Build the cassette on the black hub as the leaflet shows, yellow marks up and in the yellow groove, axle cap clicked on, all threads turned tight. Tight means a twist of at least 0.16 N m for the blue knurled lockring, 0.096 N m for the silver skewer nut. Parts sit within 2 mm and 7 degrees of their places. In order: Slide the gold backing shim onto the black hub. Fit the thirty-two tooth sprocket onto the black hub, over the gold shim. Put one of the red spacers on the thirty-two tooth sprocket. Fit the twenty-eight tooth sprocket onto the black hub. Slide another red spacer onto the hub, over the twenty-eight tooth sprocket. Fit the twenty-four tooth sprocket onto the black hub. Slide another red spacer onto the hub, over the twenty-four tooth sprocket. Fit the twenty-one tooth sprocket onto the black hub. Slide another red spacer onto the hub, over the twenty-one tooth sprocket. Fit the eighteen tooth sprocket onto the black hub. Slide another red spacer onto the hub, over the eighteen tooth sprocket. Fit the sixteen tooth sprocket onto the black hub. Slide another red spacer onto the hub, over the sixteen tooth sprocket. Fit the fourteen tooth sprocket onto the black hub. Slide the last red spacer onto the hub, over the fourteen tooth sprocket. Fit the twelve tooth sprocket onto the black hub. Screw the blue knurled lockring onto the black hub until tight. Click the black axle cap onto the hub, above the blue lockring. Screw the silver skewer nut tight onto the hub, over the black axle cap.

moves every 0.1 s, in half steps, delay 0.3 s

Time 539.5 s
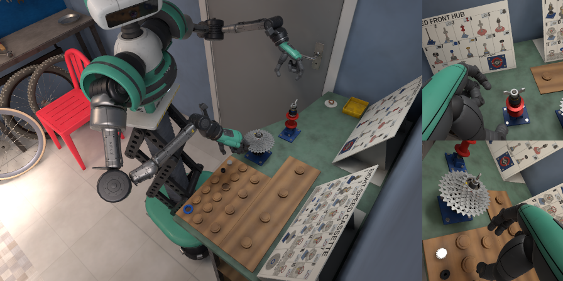C548 R499712423500600501599500513054t515512624i523581626m506581626r490540566l478540559e410670364 L562683494480591462412500547040t515491617i515415618m506457575r491460566l479461560e488665576

R468500472500462500500
R468500470500462500500
R468502470502462500500
R468500470502462500500
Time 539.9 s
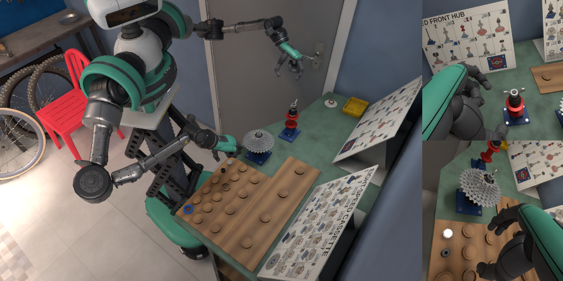C548 R492712418500600501592500540054t515512624i523581626m506581626r490540566l478540559e402656358 L562683494480591462412500547040t515491617i515415618m506457575r491460566l479461560e488665576

R468500472500460500500
R468500472500460500500
R468500472500462500500
R468500472500462500500
